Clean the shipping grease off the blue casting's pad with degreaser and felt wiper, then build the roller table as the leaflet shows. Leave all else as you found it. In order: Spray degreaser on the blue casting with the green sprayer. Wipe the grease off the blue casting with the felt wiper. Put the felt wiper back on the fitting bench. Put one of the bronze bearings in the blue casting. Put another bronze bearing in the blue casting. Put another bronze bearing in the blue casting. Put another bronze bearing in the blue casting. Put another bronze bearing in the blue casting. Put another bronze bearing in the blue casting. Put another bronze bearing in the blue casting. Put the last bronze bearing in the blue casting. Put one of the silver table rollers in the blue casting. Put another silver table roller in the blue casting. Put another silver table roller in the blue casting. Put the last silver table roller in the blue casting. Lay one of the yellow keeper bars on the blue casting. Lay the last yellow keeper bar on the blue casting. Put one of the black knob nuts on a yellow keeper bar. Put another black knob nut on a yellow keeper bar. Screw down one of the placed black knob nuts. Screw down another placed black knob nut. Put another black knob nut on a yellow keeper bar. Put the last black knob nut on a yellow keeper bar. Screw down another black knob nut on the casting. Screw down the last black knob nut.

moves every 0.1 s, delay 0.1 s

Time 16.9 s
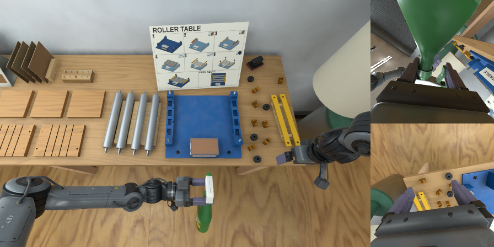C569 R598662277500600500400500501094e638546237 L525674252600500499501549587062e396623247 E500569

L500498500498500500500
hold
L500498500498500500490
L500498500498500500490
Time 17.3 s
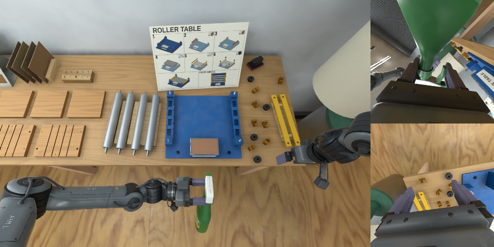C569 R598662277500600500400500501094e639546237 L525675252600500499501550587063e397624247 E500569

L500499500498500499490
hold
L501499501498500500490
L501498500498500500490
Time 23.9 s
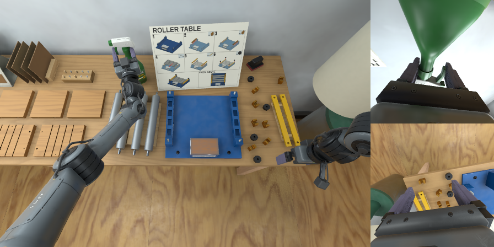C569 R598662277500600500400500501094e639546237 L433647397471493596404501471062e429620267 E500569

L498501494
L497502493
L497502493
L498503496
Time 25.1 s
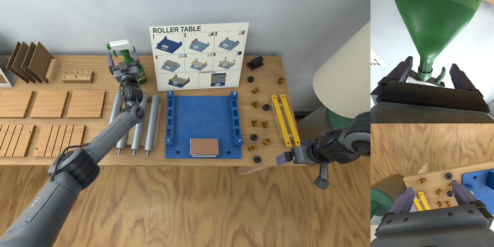C568 R597670277500600500400500501094e638554237 L432657393472493596404500472094e425630265 E500569

hold
hold
hold
L502500493500500499500
L505500484
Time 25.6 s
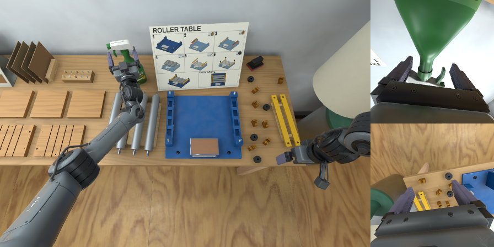C568 R597670277500600500400500501094e638554237 L432657392472493596404501472094e424630264 E500569

L507500474
L509499466
L508500458e474509478
L505502455499500500500e473507478
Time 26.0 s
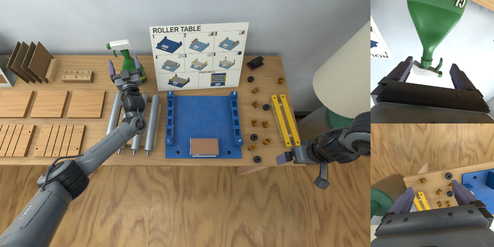C568 R597670277500600500400500501094e638554237 L435657378472494596404501472094e414635255 E500569

L500503464494500499500
L495504475488501498500
L491505476484503498500
L488506471483503498500
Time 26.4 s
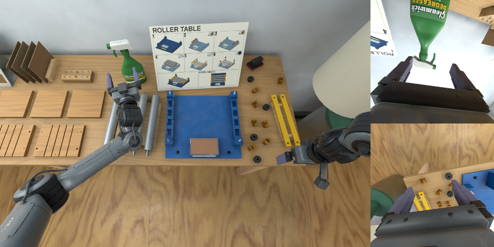C569 R598662277500600500400500501094e639546237 L435650365473507596404500473094e404627249 E500569

L487507468483502497500e461486479
L488506468483502497500
L487505468483503497500
L487506466482503497500
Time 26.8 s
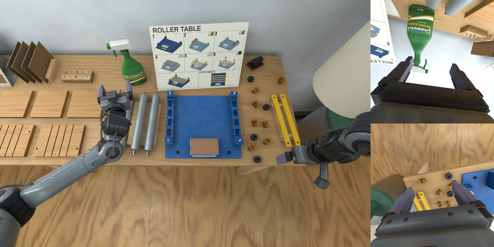C568 R597670277500600500400500501094e638554237 L428661349478536591403496478094e383627236 E500569

L487507466482503498500
L488506467483503498500
L489505470485502497500
L490505472486502497500
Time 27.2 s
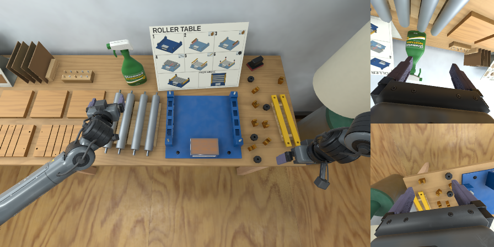C568 R597670277500600500400500501094e638554237 L423663335483558580402495483094e372621224 E500569

L491505474486502498500e505513474
L491504475487502498500
L491505476487501498500
L490506476487501498500e523525496
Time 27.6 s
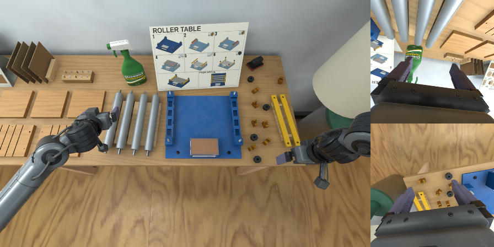C568 R597670277500600500400500501094e638554237 L419665323487573567401494487094e376628215 E500569

L491505475487501498500e515514508
L491505474487501498500e502500516
L491505473486502497500e481474523
L488505468483502497500e460447524
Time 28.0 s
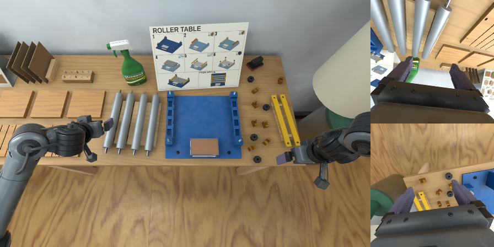C568 R597670277500600500400500501094e638554237 L415667312491584553400495492094e375626219 E500569

L485505464481502497500e459436520
L485506462480502497500e469442512
L487505462481502497500e479452506
L488504463481502496500e484459503
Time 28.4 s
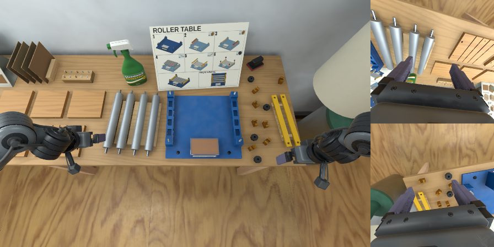C568 R597670277500600500400500501094e638554237 L408668295495596529400495496094e361601224 E500569

L488504464482502496500e488465501
L488503465483501497500e492471501
L491502472486501497500e495478501
L494501482490501498500e497486502
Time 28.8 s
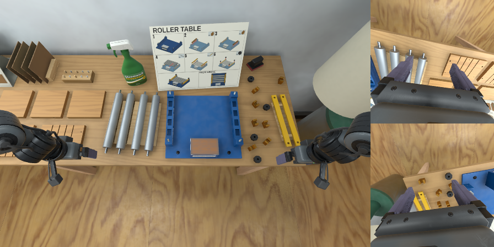C569 R598662277500600500400500501094e639546237 L403662281499600505400499499094e357580224 E500569

L497501491495501499500e499494501
Le500498501
L501500499499500500500
hold
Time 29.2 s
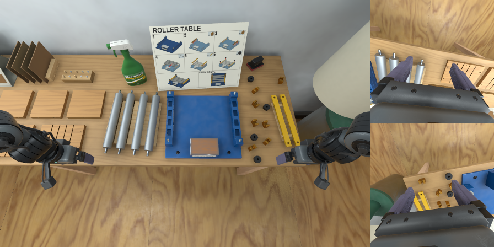C568 R597670277500600500400500501094e638554237 L402670278500600500400500500094e357586225 E500569

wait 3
R500499500
R500495500e501496499 L500496500e500495499
R500489500e500490500 L500489500e500488499
R500483500e500483501 L500483500e500482500
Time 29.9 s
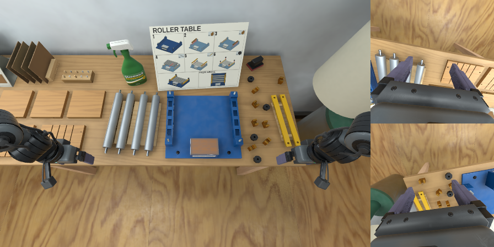C568 R597668277500600500400500501094e638552236 L402668278500600500400500500094e357584225 E500569

R500478500e500478500 L500478500e500478500
R500474500e500476498 L500473500e499475499
R500475500e501478497 L500474500e499477499
R500478500e500479499 L500478500e500480500
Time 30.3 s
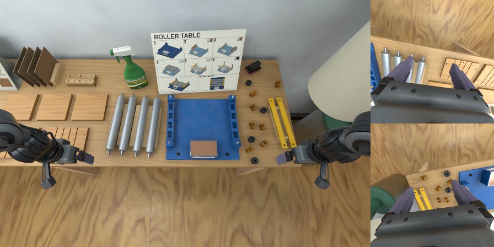C569 R596664277500600500400500500094e638548235 L401664276500600500400500499094e356580223 E500569

R500480500e500479500 L500481500e500481500
R500480500e500480500 L500481500e500480500
R500480500e500480500 L500480500e500480500
R500481500e500480500 L500480500e500480500
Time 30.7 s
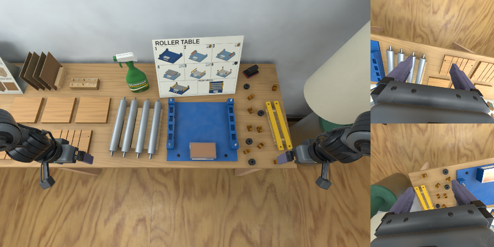C568 R595659280500600500400500501094e636544238 L400659282500600500400500501094e354576229 E500569

R500480500e500481500 L500480500e500481500
R500480500e500480500 L500480500e500480500
R500481500e500480501 L500481500e500480500
R500481500e500480501 L500481500e500480500
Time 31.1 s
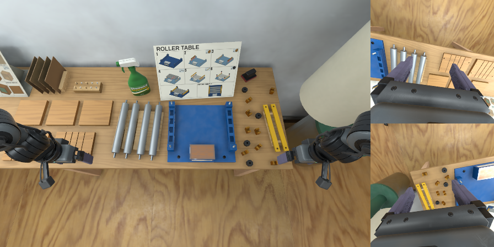C569 R598663281500600500400500500094e640548239 L403663281500600500400500500094e358580228 E500569

R500484500e499480502 L500484500e500481500
R500490500e499485503 L500490500e500486500
R500496500
L500499500
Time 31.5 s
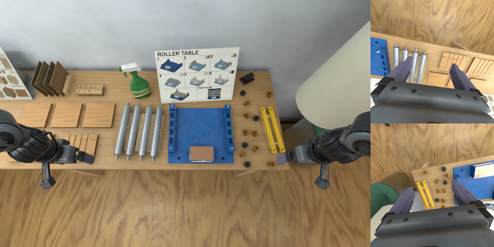C569 R601664276500600500400500501094e641548235 L406664278500600500400500501094e360580224 E500569

hold
hold
hold
B501500500
B506501500
